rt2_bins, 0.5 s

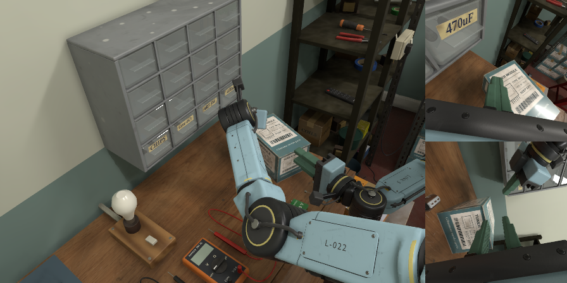R 412 -111 948, 96 -29 0, 2 5 100, 24. L 584 -134 989, 33 -74 -59, -91 -41 1, 0. Camera 144 516 1573, 51 -56 -65, -77 -63 -7

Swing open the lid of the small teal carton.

0 114 120 116 140 130 114 200 128 116 117 128 129 125 255
